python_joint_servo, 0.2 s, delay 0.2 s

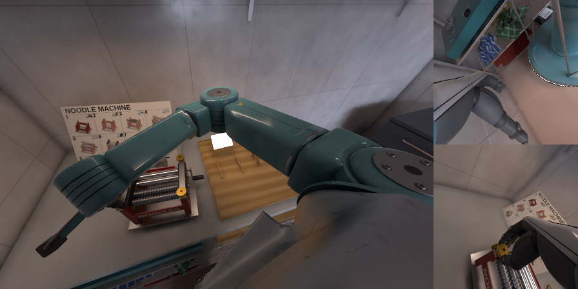R joints 92 11 -91 114 47 -92 93, 436 40 970, 0 1 -100, 99 16 0, 15, tips 3 32 122, 24 60 124, 6 65 125. L joints -55 20 0 110 0 -35 1, 25 336 610, -38 27 -89, -88 21 44, 96, tips 15 12 123, 21 -106 124, 4 -106 125. Torso joints 299. Base. Head -41 45. Camera 133 -54 1357, 54 -47 -70, -66 -75 0
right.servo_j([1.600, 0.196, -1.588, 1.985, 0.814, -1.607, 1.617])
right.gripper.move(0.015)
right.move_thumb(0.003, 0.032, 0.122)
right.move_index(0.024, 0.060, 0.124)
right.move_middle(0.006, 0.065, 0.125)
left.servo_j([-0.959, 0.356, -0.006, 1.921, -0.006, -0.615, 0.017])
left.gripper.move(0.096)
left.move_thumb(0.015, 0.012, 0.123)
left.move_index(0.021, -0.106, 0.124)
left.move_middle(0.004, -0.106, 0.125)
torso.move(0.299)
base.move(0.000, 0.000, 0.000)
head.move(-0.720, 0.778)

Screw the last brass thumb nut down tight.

right.servo_j([1.580, 0.093, -1.566, 1.901, 0.831, -1.797, 1.823])
right.gripper.move(0.000)
right.move_thumb(0.025, 0.061, 0.110)
right.move_index(0.022, 0.049, 0.120)
right.move_middle(0.005, 0.046, 0.117)
left.servo_j([-0.959, 0.358, -0.005, 1.920, -0.004, -0.614, 0.017])
head.move(-0.718, 0.777)
